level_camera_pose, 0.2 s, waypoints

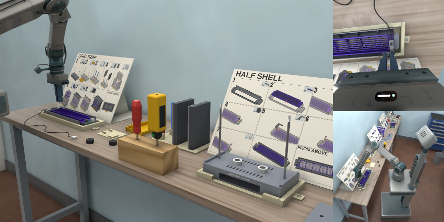R -502 367 1583, 0 100 -1, -74 1 67, 8. Base. Camera 442, 0 26 97, 100 1 0
R375592646500600499426501567008 B500500500

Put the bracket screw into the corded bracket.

R373594648500600500426500567000
